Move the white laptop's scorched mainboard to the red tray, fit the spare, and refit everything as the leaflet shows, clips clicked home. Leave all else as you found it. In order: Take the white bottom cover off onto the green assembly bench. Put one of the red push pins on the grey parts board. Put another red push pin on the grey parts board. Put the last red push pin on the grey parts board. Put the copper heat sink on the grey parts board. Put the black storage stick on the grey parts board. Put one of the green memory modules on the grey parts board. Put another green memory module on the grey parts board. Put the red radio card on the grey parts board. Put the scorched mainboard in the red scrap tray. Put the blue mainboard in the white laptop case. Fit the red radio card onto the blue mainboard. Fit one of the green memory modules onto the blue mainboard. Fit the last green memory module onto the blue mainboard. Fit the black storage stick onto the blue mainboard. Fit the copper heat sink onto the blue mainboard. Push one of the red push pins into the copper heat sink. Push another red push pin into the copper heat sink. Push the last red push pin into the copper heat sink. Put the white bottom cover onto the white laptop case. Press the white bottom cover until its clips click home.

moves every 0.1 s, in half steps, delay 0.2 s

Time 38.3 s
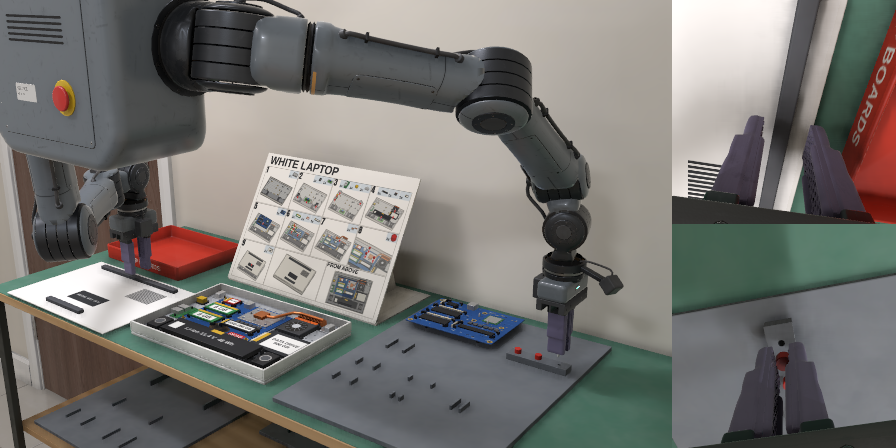C517 R594653563500600500438500422010e554537520 L391657682500600500564500577031e384606594

hold
R498510500
R498520500
R498522500
R500518500
R500514500
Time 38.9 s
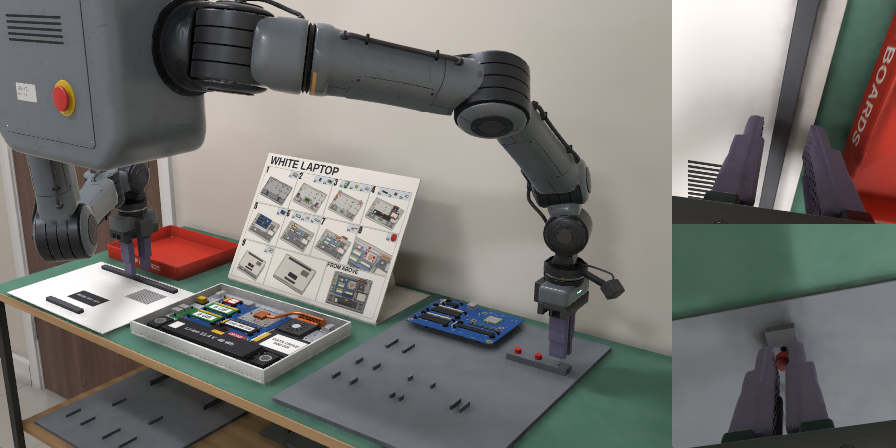C517 R595655563500600500437500422010e554539521 L391657682500600500564500577031e384606594

R500510500
R500506502
hold
hold
hold
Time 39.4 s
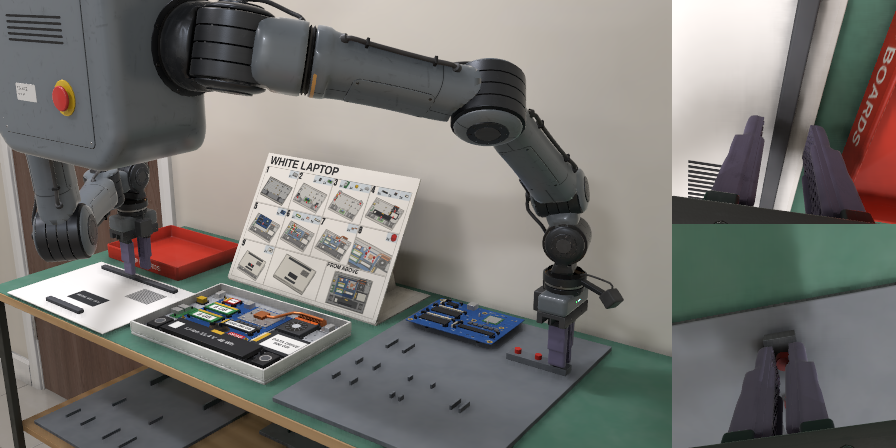C517 R595659563500600500437500422010e553541523 L391657682500600500564500577031e384606594

R500500500
hold
hold
hold
R500500500500500500510
R500500500500500500506
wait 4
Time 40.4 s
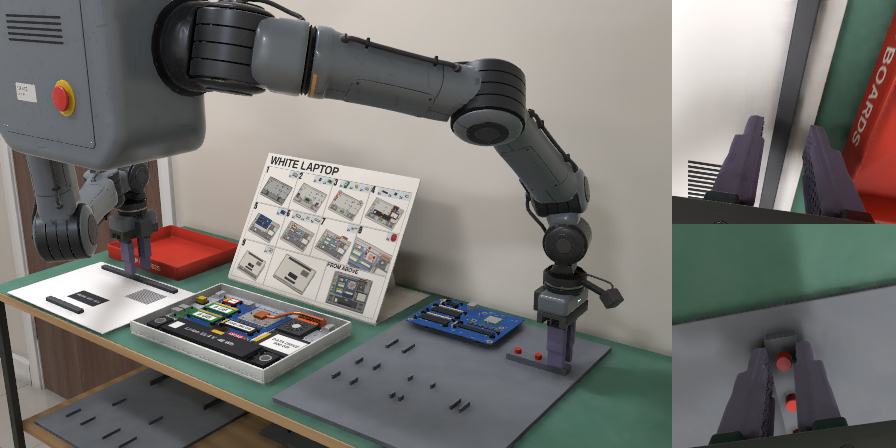C517 R595659563500600500437500422016e553541523 L391657682500600500564500577031e384606594

R498496500
R498486500
R492476503500500500515
R475470512
R452470522
R425474531
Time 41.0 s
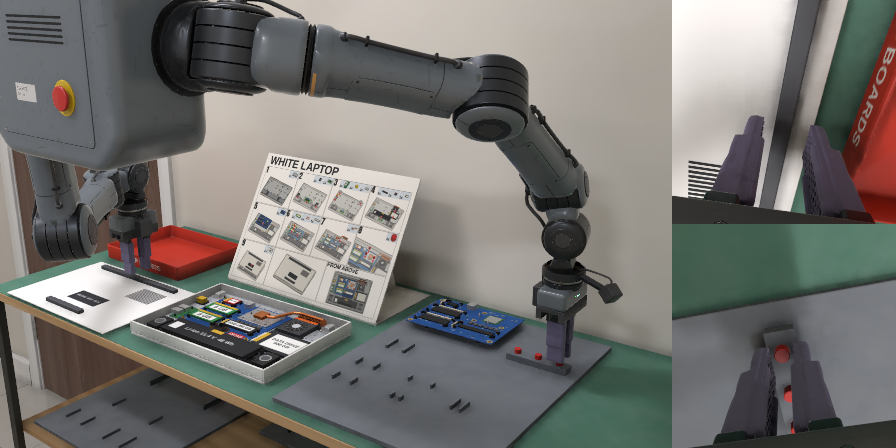C517 R594656564500600500437500422016e554539521 L391657682500600500564500577031e384606594

R408482539
R402492543500500502500
R399498545e499498514
R397500545e498502522
R397500545e497506530
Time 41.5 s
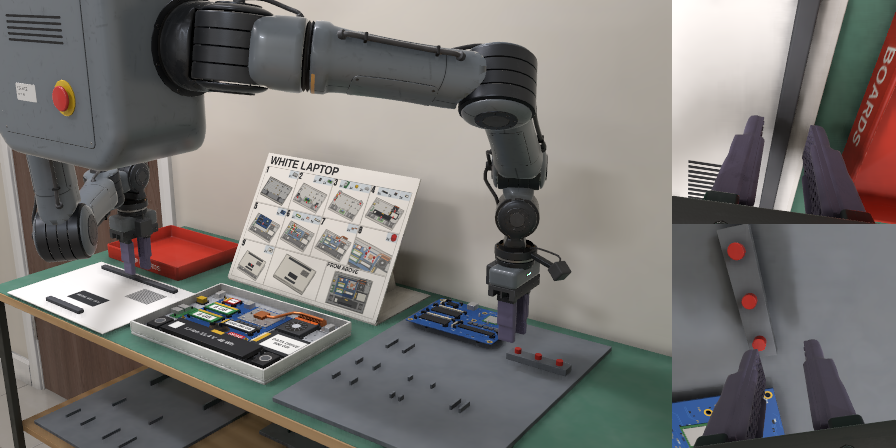C517 R574650573500600500437500422031e555535517 L391657682500600500564500577031e384606594

R398502543e495510536
R400500543e492514541
R400500543e489516549
R398500543e487516555
R397500545e482516563
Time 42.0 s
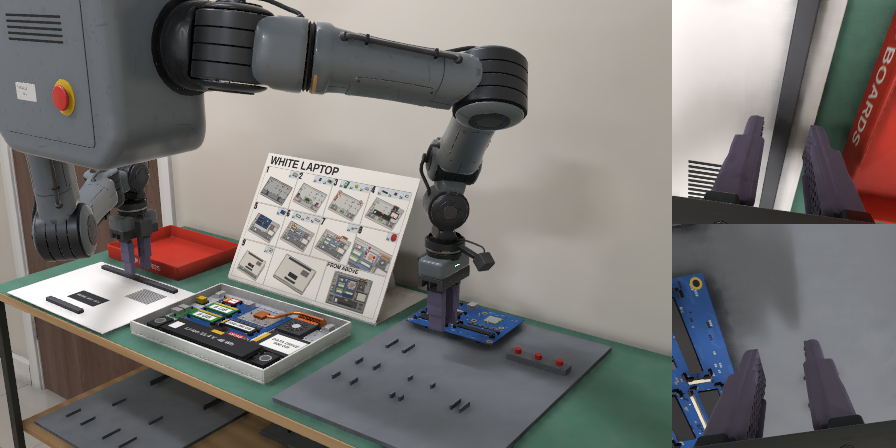C517 R546650585500600500437500422031e554537525 L391657682500600500564500577031e383606594

R397500545
R400500543
R400500543
R400502543
R397500545e455518576
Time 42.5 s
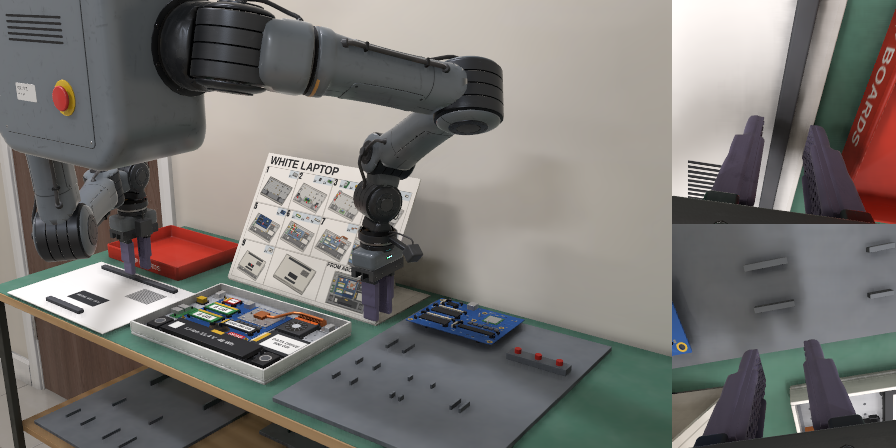C517 R518650597500600500437500422031e549542542 L391657682500600500564500577031e384606594

R399500545e448516577
R399500545e445516573
R398500543
R402502543
R406510541
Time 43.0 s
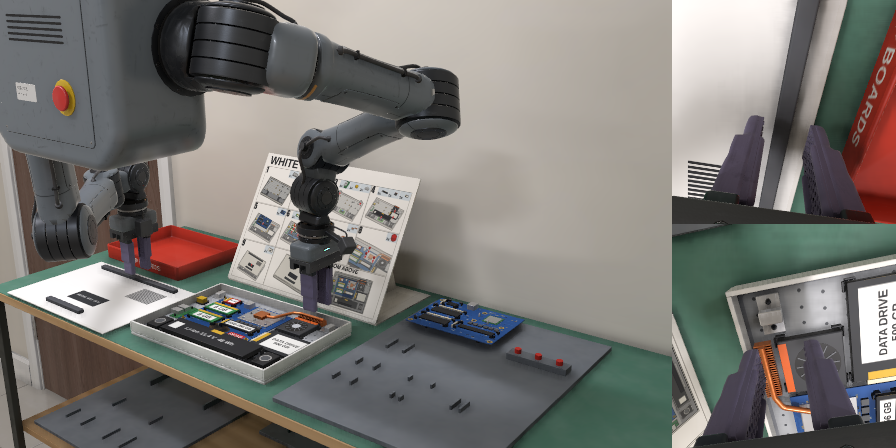C517 R490650609500600500437500422031e536548562 L391657682500600500564500577031e384606594

R418516534
R441516525
R466512515
R487506505
hold
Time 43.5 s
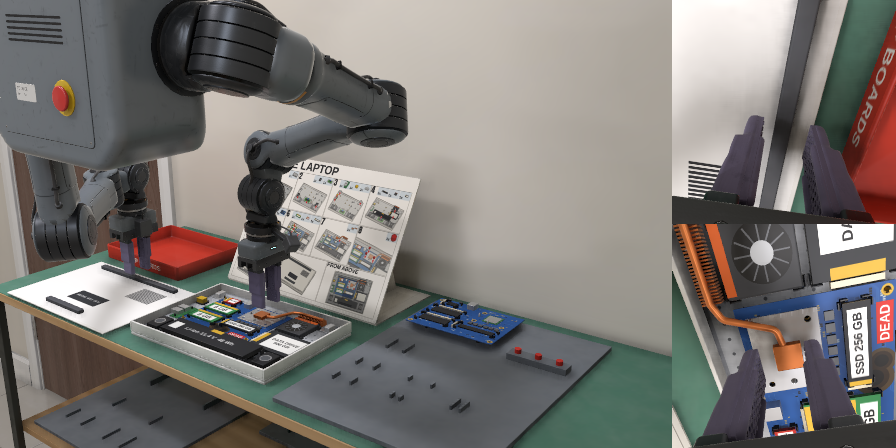C517 R466653619500600500437499422031e518554577 L391657682500600500564500577031e384606594

hold
hold
R500510500
R502522502
R500522500
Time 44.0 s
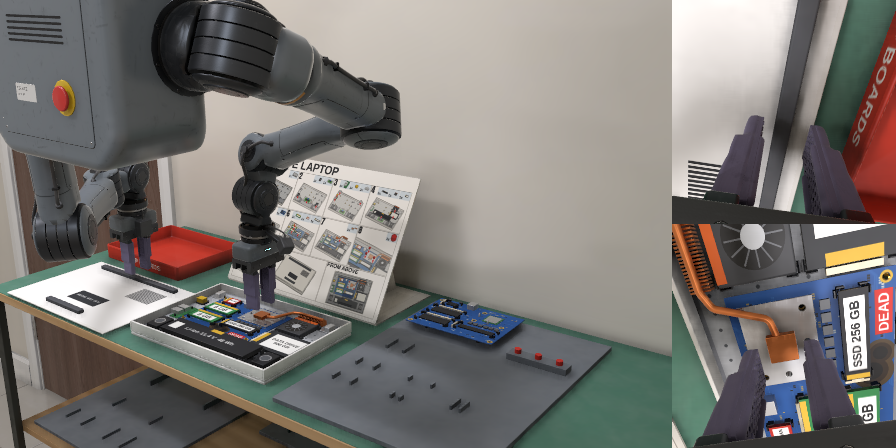C517 R465654620500600500437500422031e517555578 L391657682500600500564500577031e384606594

R500516500
R500512500
R500508500
R500504500
hold
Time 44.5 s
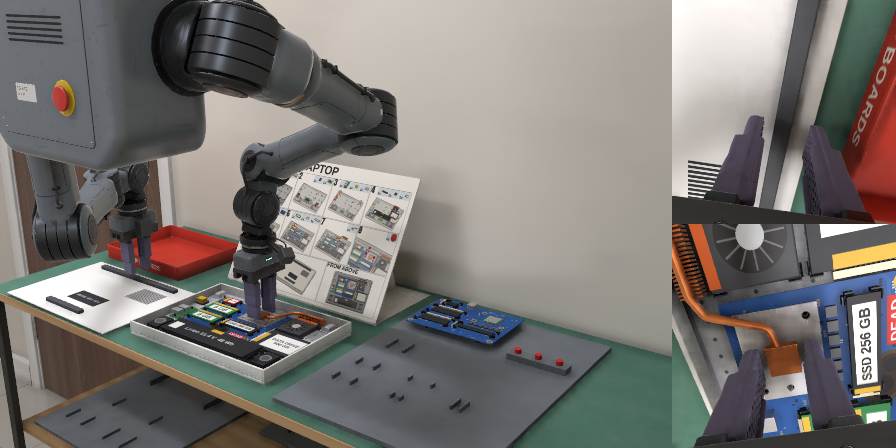C517 R465658620500600500437500422031e515557577 L391657682500600500564500577031e384606594

hold
R500500500500498500469
hold
hold
hold
hold
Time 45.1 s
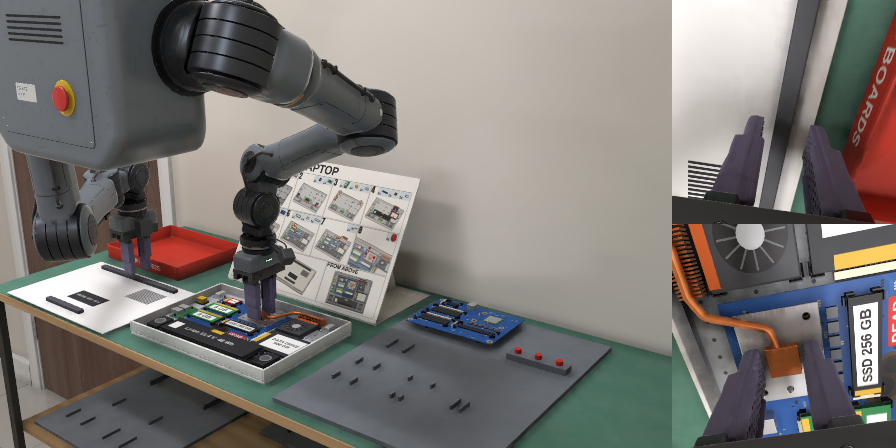C517 R465659620500600500438500421031e515557577 L391657682500600500564500577031e384606594

hold
R500496500
R500492500
R500482500
R500472500
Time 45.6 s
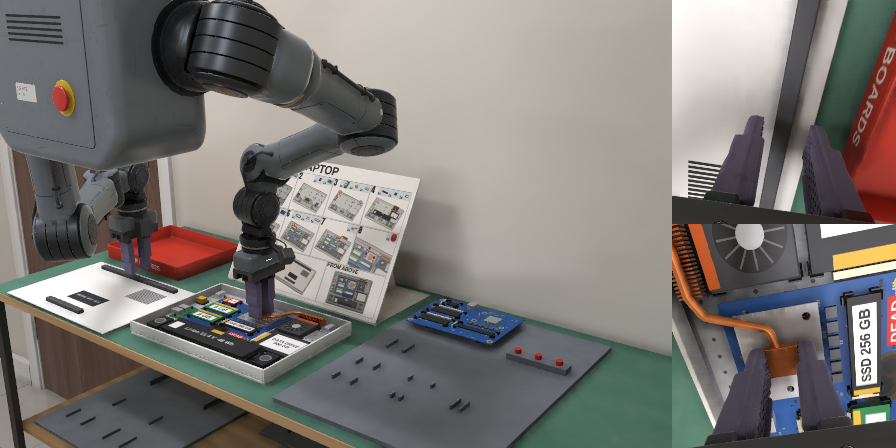C517 R465658620500600500438500421023e515557577 L391657682500600500564500577031e384606594

R513470495e516478500
R534474485
R557480473
R578484463
R590490458
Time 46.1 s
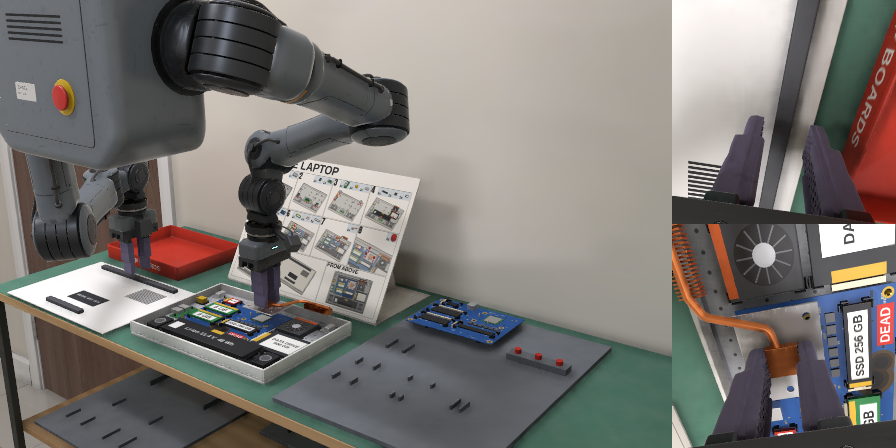C517 R469651618500600500438500421023e520553576 L391657682500600500564500577031e384606594

R595496457
R595498455500502498500e560480435
R593500455e557476433
R593500455e551476432
R595500457
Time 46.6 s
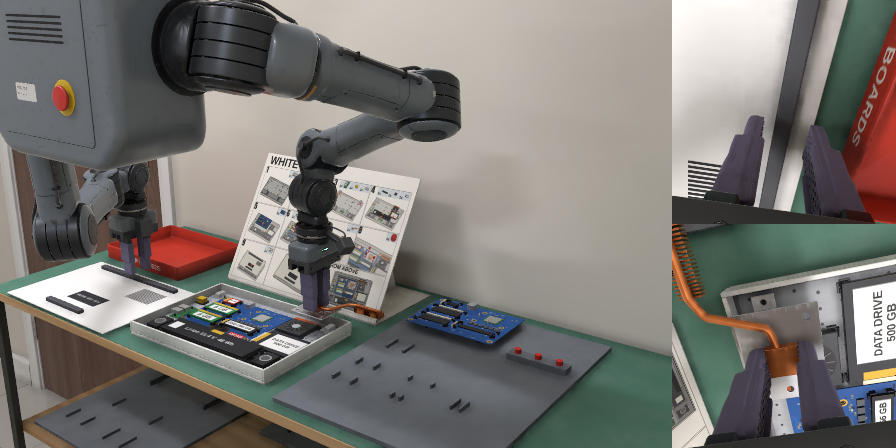C517 R494650606500600500437500422023e538548560 L391657682500600500564500577031e384606594

R595502455
R595504455
R586512460
R571524467
R548530476e506500474
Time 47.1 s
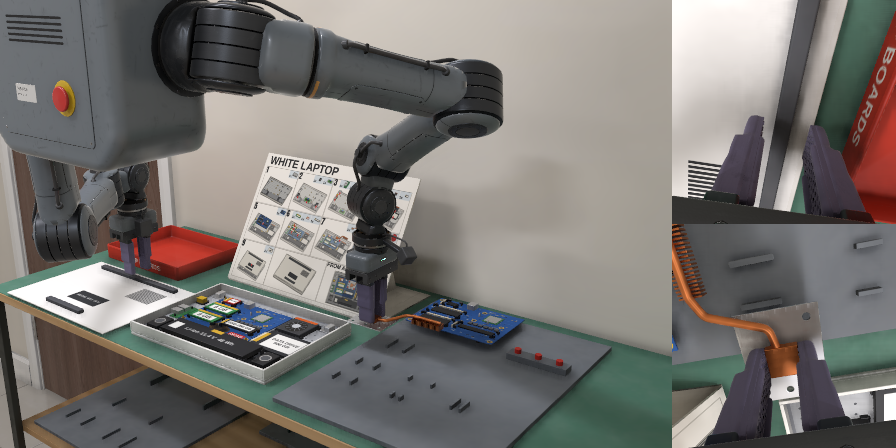C517 R518650595500600500437500422023e549543540 L391657682500600500564500577031e384606594

R527528487
R513524495
R504522496
R500516498
hold
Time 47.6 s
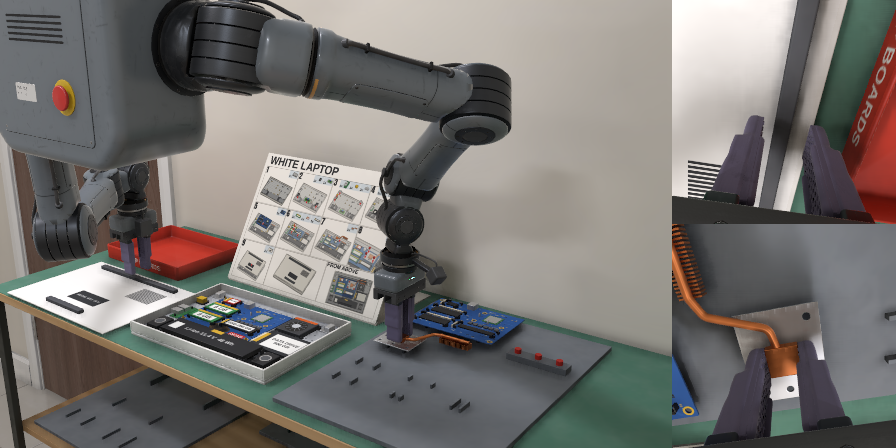C517 R530658589500600500437500422023e551544533 L391657682500600500564500577031e384606594

hold
R500502502500500500510
R500502502500500500506
hold
hold
R500498500
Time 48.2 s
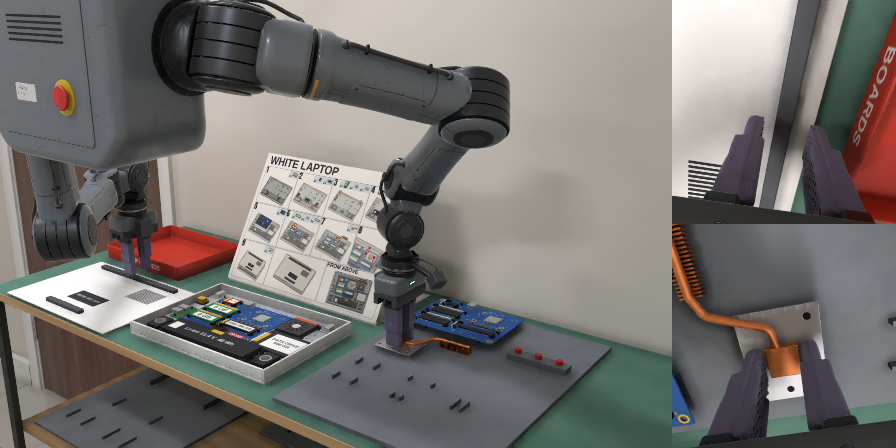C517 R530659589500600500437500422027e550545533 L391657682500600500564500577031e384606594

R500486500
R498474502
R481470506
R459470510
R432472518
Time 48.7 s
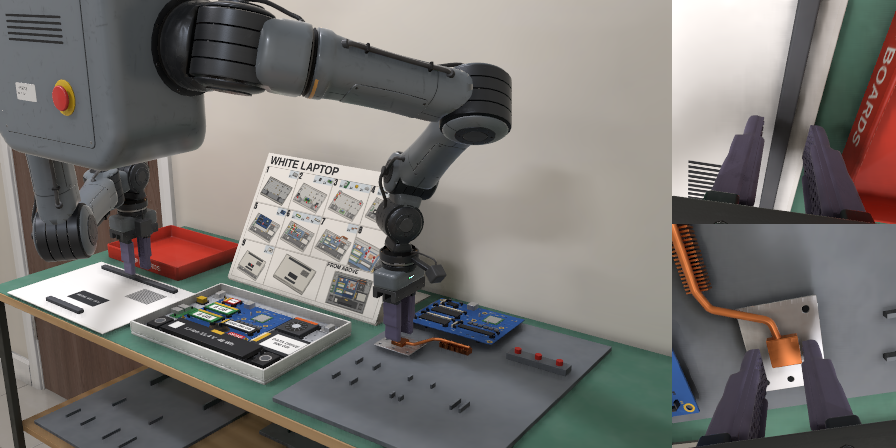C517 R529656589500600500437500422029e551544533 L391657682500600500564500577031e384606594

R411474524e486502547
R401484527e478508560
R397496526e470518565
R395500526e461524569
R395500526e455524570
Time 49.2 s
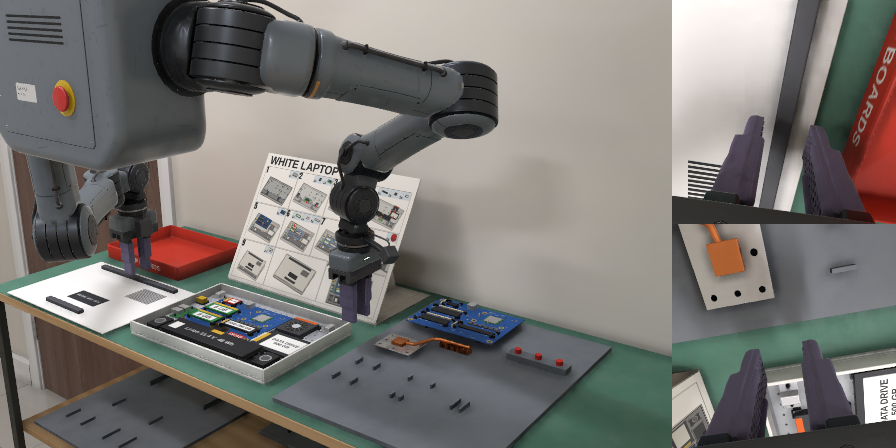C517 R508650595500600500437500422029e548544543 L391657682500600500564500577031e384606594

R397500528e449524570
R397500528e443524569
R397502526e437524566
R397502526e432522564
R403510525e430522558
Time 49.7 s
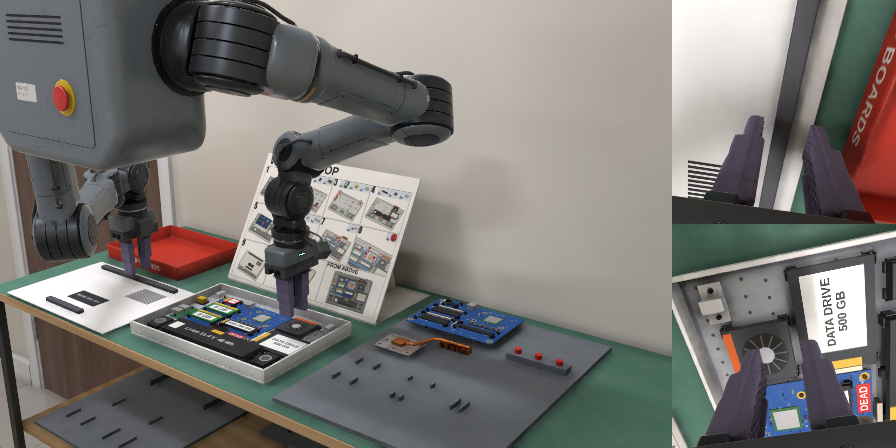C517 R479650603500600500437500422029e535550562 L391657682500600500564500577031e384606594

R414518522500498500500
R436520516
R459516510
R482510504
hold
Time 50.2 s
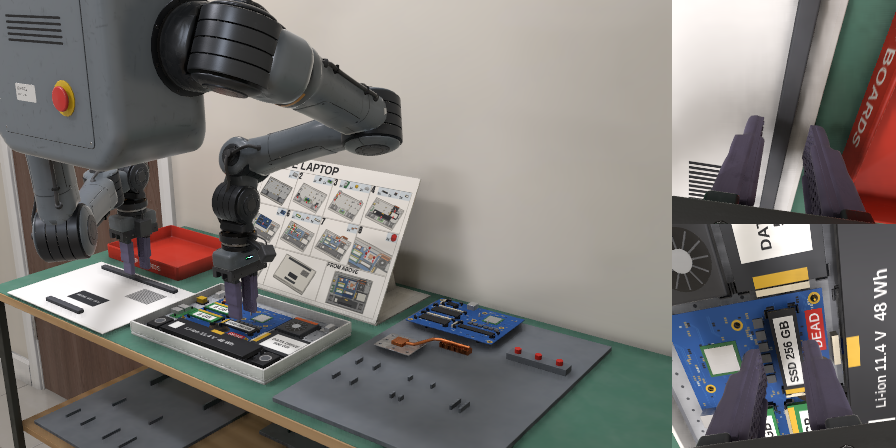C517 R456653608500600500438500422029e517557576 L391657682500600500564500577031e384606594

hold
hold
R502510502
R502522502
R500522500
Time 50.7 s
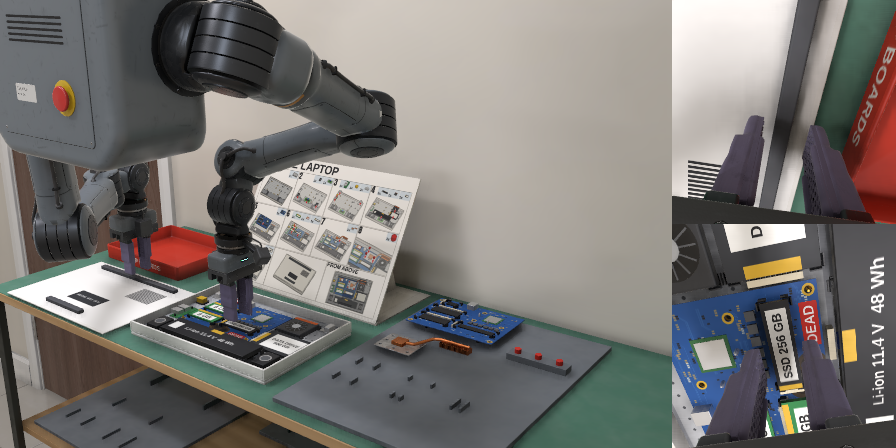C517 R455654609500600500438500422029e515558577 L391657682500600500564500577031e384606594

R500516498
R500512500
R500508500
hold
R500502500
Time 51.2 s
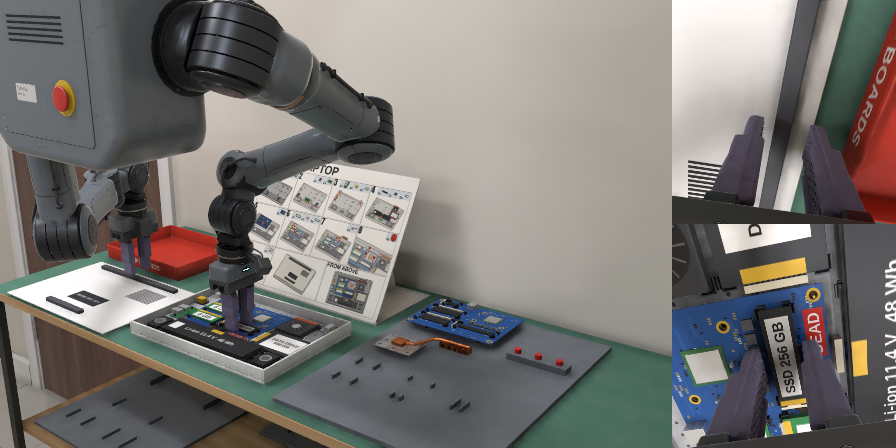C517 R455659609500600500438500422029e514560576 L391657682500600500564500577031e384606594

R500500500500500500471
R500500500
hold
hold
hold
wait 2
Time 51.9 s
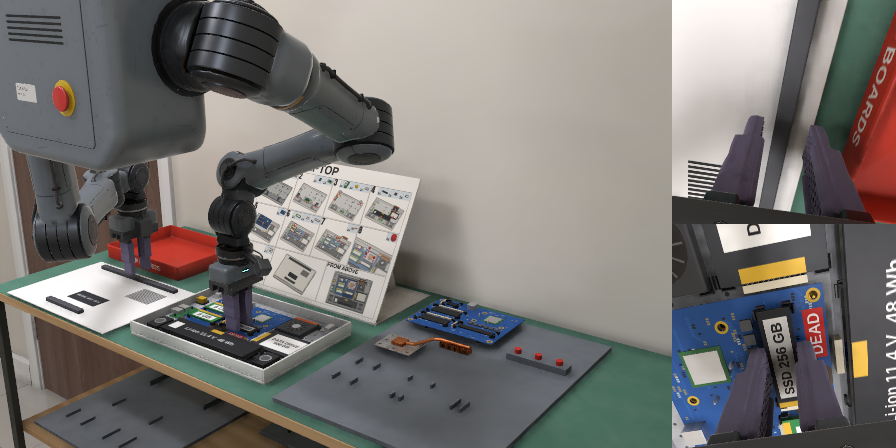C517 R455660609500600500438500422021e514561576 L391657682500600500564500577031e384606594

R500494500
R500486500
R500478500
R502470496
R519470486
R539474470e546464486
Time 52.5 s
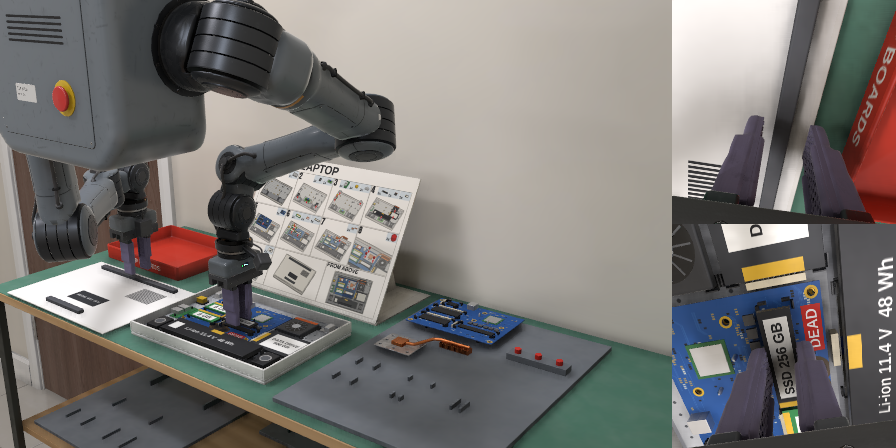C517 R455656609500600500438500422021e514559577 L391657682500600500564500577031e384606594

R559478451e563454474
R574484439e575462453
R581492433e578476435
R583498434500502500500e575480425
R585500434e571488410
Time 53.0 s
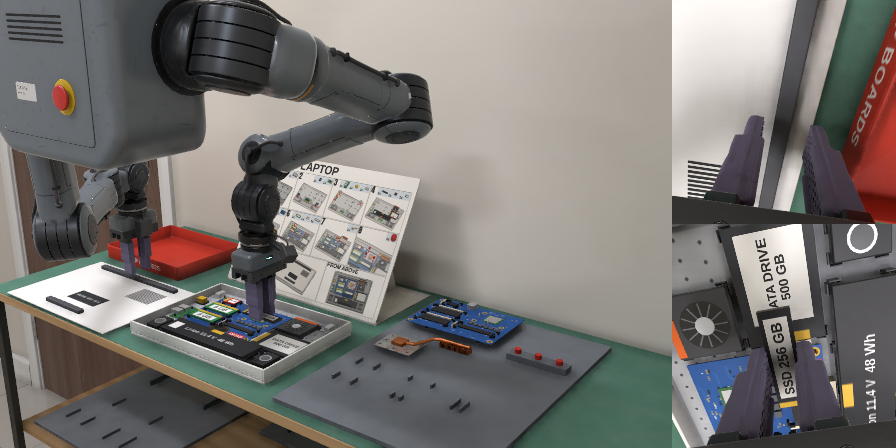C517 R467650599500600500438500422021e528551570 L391657682500600500564500577031e384606594

R586500436e564490402
R588502438
R590500442 L500500500
R591500446
R591500448
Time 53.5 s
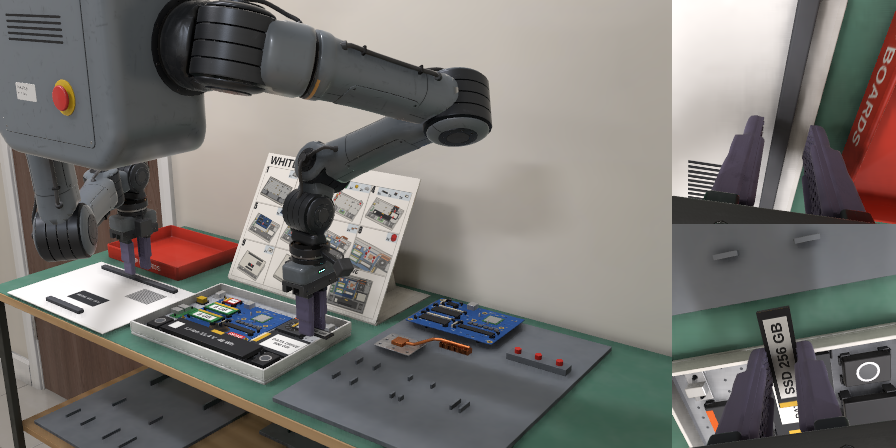C517 R493650579500600500437500422021e546546545 L391657682500600500564500577031e384606594

R591500446e525468402
R593500447e519464405
R593504449
R591508448
R579522453
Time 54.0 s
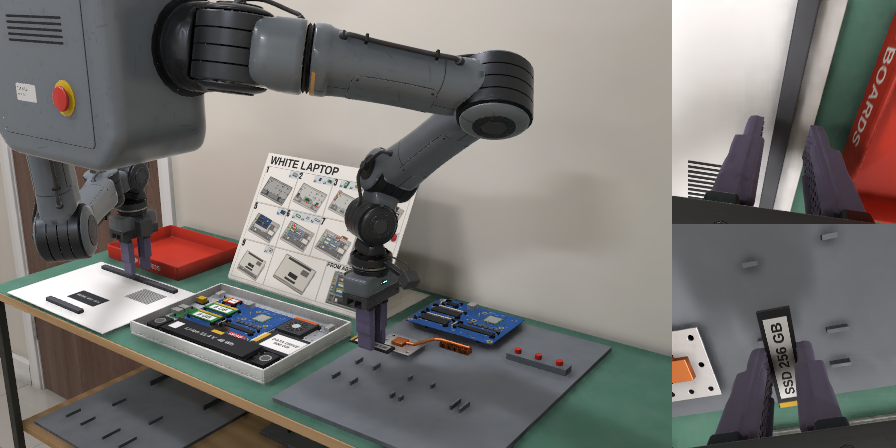C517 R519650564500600500437500422021e554538517 L391657682500600500564500577031e384606594

R562534466500502500500
R538534480
R519528490
R506524497
R502522500
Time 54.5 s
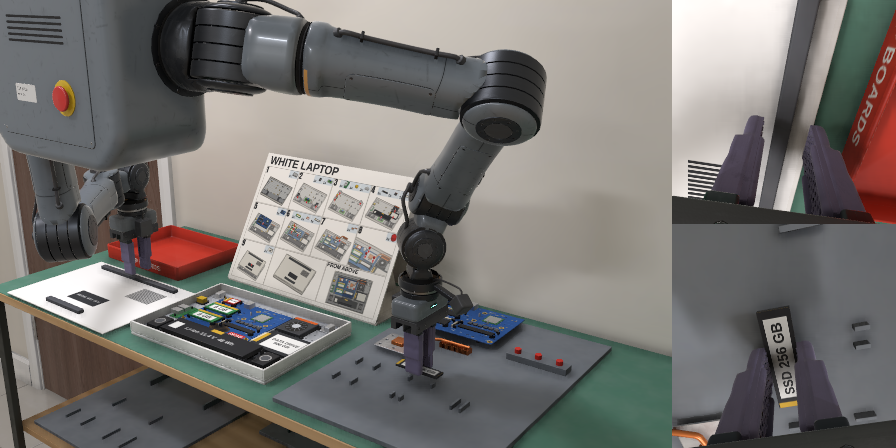C517 R536657555500600500437500423021e554537502 L391657682500600500564500577031e384606594

R500512500
hold
hold
R500502500500500500510
R500502500500500500506
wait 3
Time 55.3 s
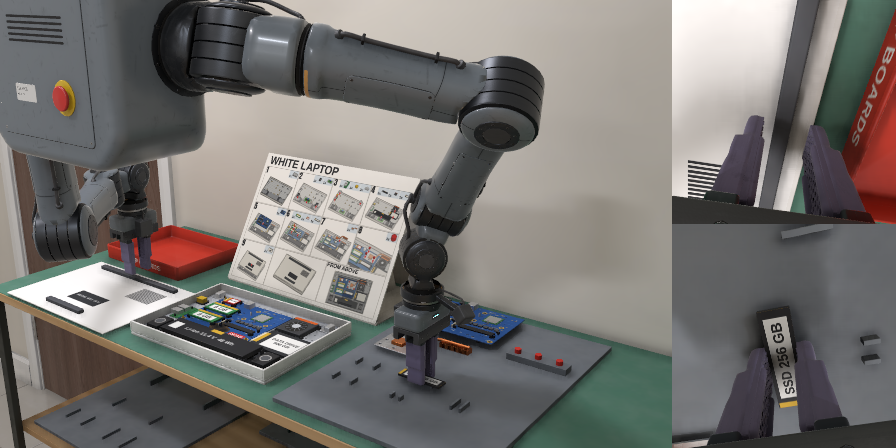C517 R536660554500600500437500422021e554539503 L391657682500600500564500577031e384606594

hold
R500492500
R500480500
R493472507500500500507e504482502
R478466518
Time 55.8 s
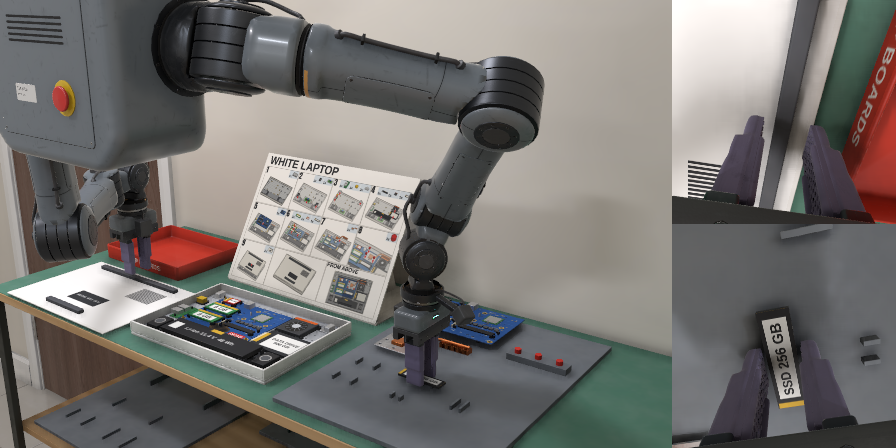C517 R536660554500600500437500422027e554539503 L391657682500600500564500577031e384606594

R456466536
R437468552
R424476563
R419488569e495516596
R417498568e486520607
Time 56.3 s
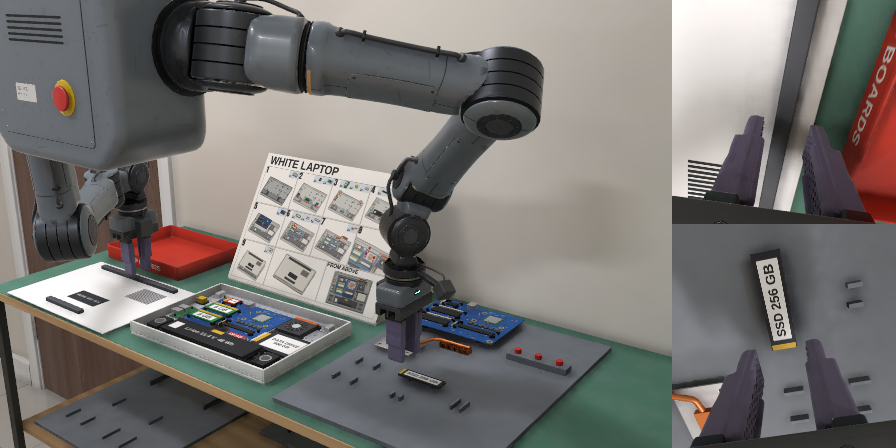C517 R529652560500600500437500422034e555536509 L391657682500600500564500577031e384606594

R415502568
R415502568
R417500568
R417500568500498500500e457520598
R417500568e449516598
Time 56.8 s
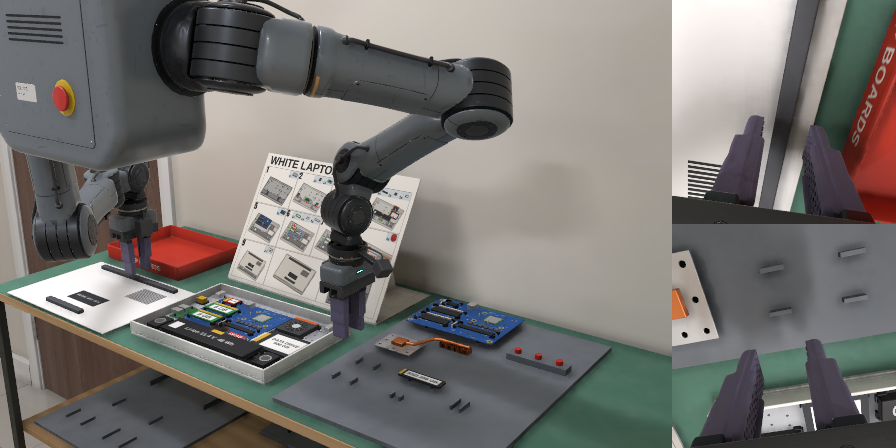C517 R504650581500600500437500422034e550543536 L391657682500600500564500577031e384606594

R417498568
R415500568
R417500568
R417500568
R415500568e423508571
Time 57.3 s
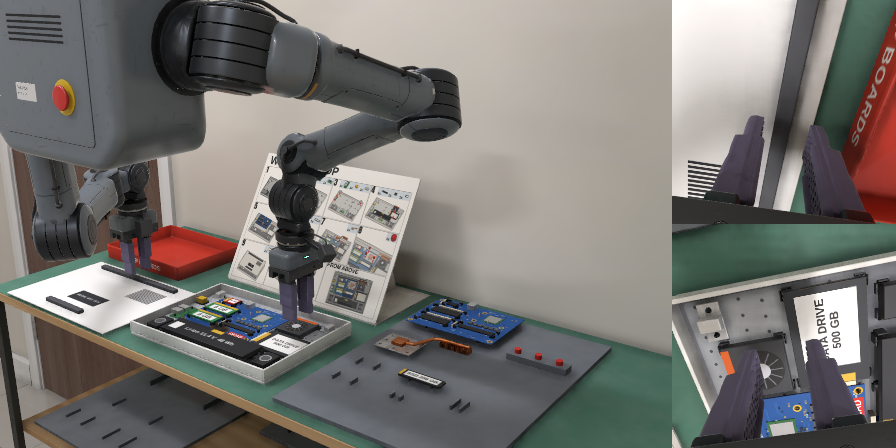C517 R481650600500600500437500422034e536549562 L391657682500600500564500577031e383606594

R417500568
R421504567
R424514561
R437518550
R456518536
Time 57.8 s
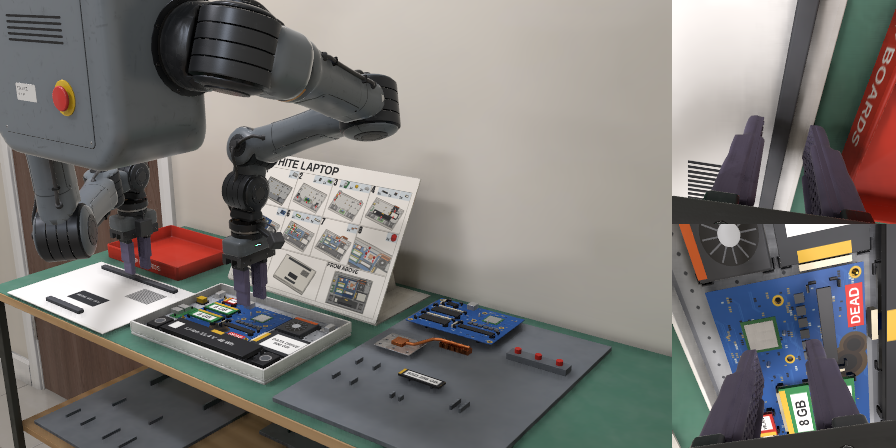C517 R459650619500600500437500422034e514552581 L391657682500600500564500577031e384606594

R478514520
hold
hold
hold
hold
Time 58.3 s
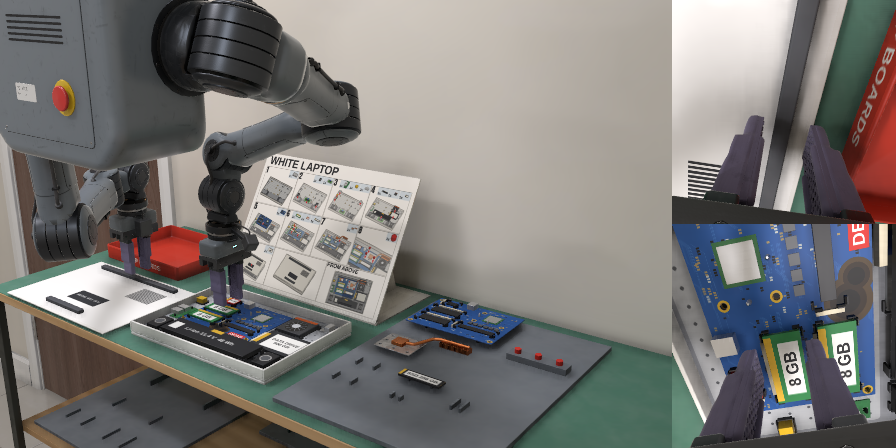C517 R448654627500600500438500422034e500555586 L391657682500600500564500577031e384606594

R500512500
R500522500
R500522500
R500518500
R500512500
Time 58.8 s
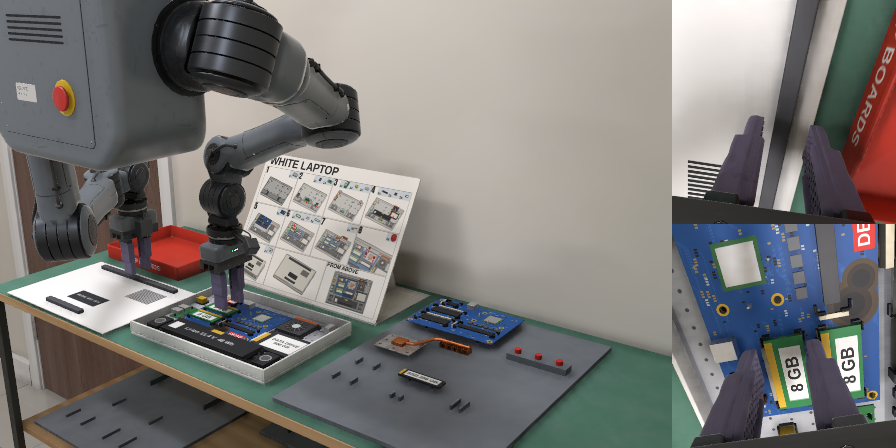C517 R449656627500600500437500422034e500556586 L391657682500600500564500577031e384606594

R500506500
R500504500
hold
R500502500500498500466
hold
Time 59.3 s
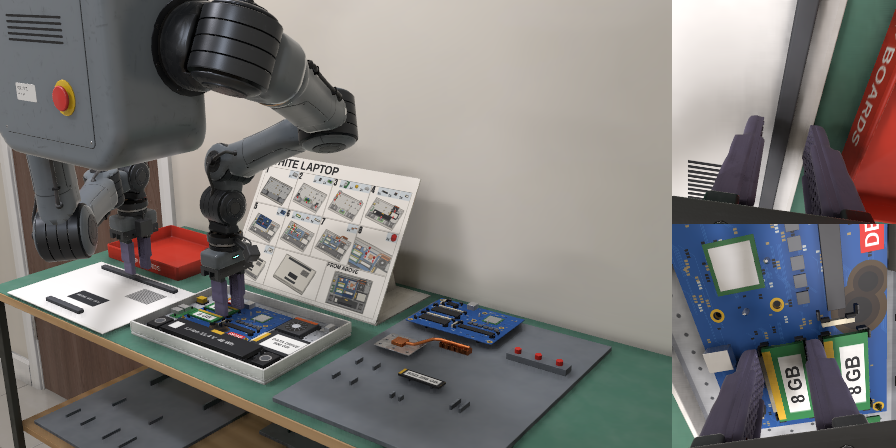C517 R449659627500600500437500422034e499557586 L391657682500600500564500577031e384606594

R500502500500500500500
hold
hold
hold
hold
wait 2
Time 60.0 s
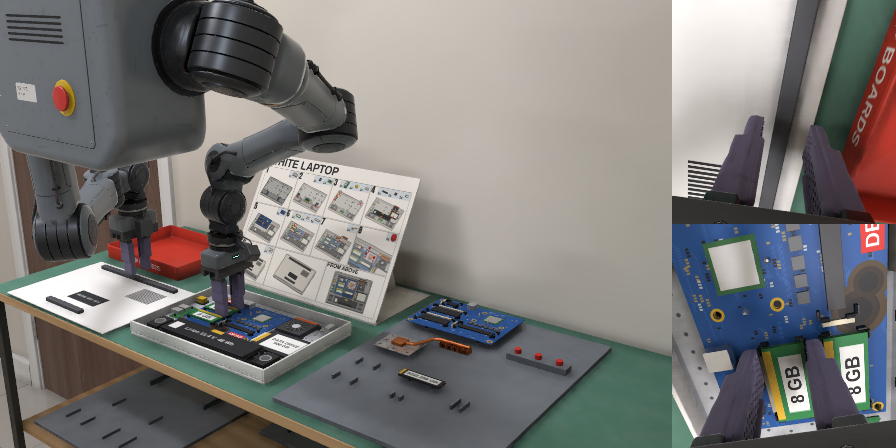C517 R449659627500600500438500422034e499557586 L391657682500600500564500577031e384606594

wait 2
R500496500
R500488500
R500478500e508484505
R502470496e514480503
R516470483e531482495
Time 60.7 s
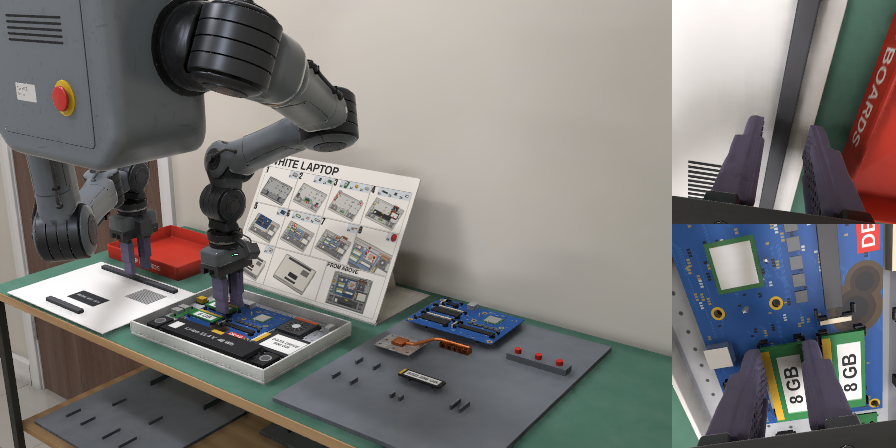C517 R448658627500600500438500422029e499557586 L391657682500600500564500577031e384606594

R531474465
R549480444
R561484431
R567490426
R567498424
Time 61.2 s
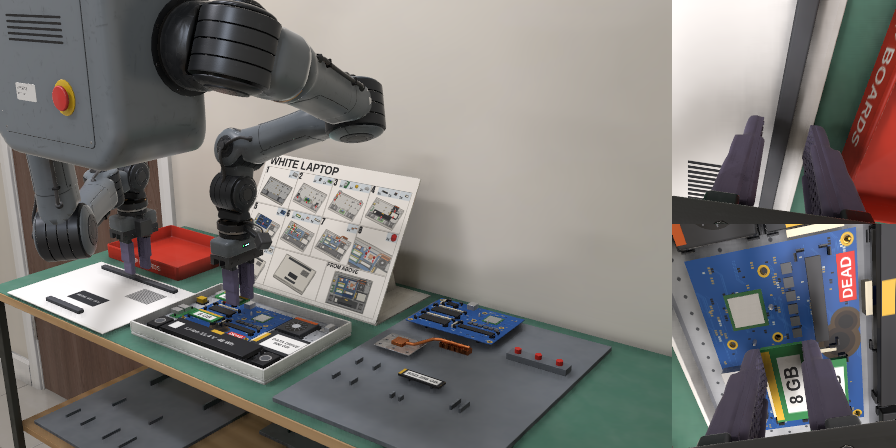C517 R457650618500600500438500422029e510553582 L391657682500600500564500577031e384606594

R568502422e574490439
R568502420e572486435
R570500422500502500500e569486428
R569500424e564488422
R571500426e558484417
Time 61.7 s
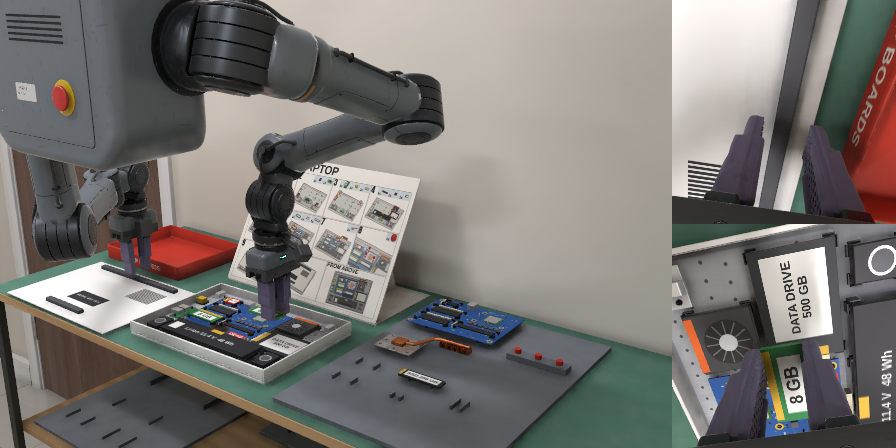C517 R475650597500600500438500422029e532550566 L391657682500600500564500577031e384606594

R575502431e554480413
R582500439e551474406
R589500450e543472406
R594504459e535474407
R592512463e526478416
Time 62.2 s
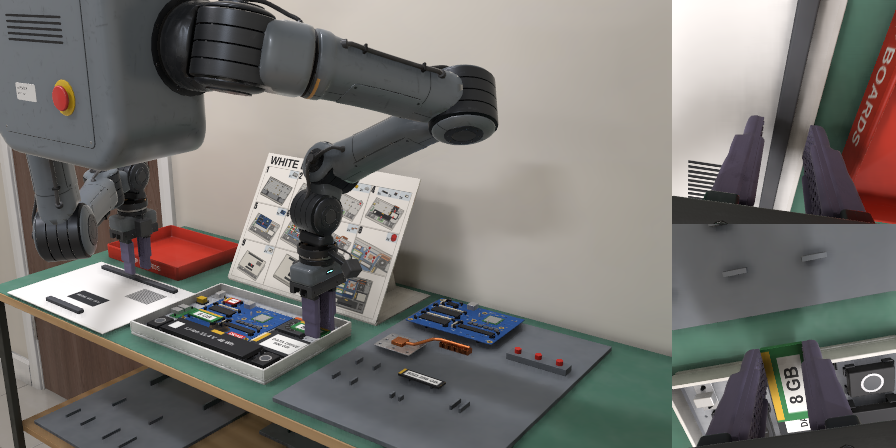C517 R497650578500600500437500422029e548545542 L391657682500600500564500577031e384606594

R579522471500502500500
R562532478
R538532485
R517528494
R506524499
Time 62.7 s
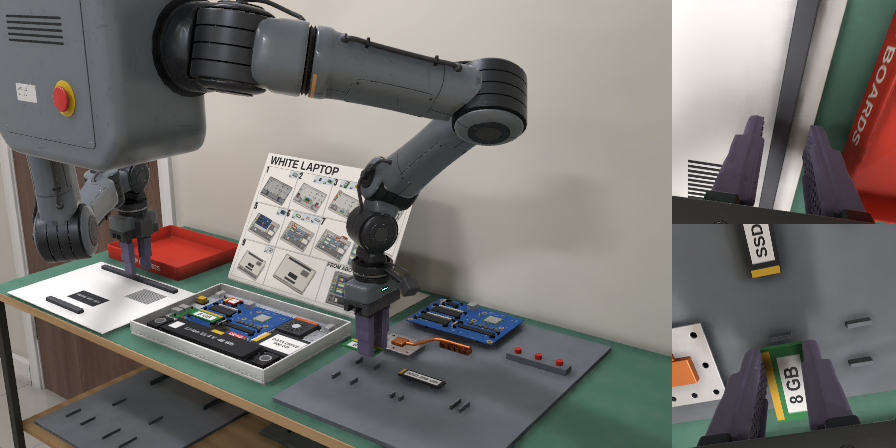C517 R518655569500600500437500423029e554541522 L391657682500600500564500577031e384606594

R502520500
R500510500
hold
hold
R500500500
hold
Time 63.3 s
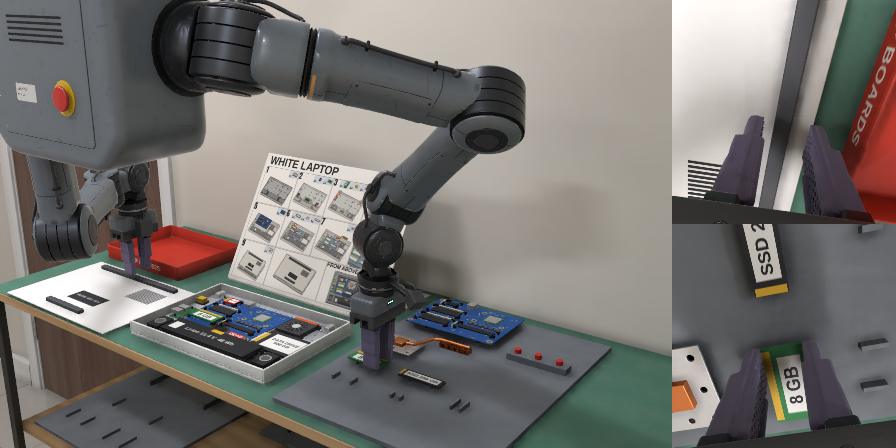C517 R519660569500600500437500423029e553544521 L391657682500600500564500577031e384606594

hold
hold
R500500500500500500510
R500500500500500500505
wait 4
R500496500
R500486500
R494476503500500500504
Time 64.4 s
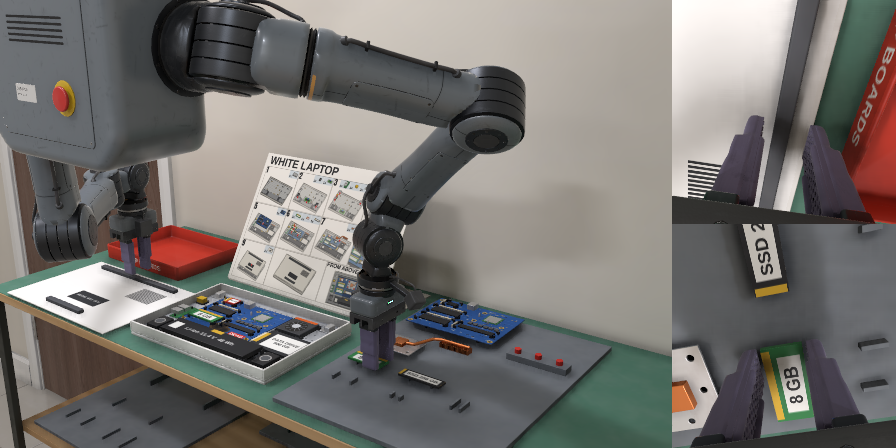C517 R519660569500600500437500423034e553544521 L391657682500600500564500577031e384606594

R481470514
R461468526
R438468540
R423474549e482506581
R416486554e473512594
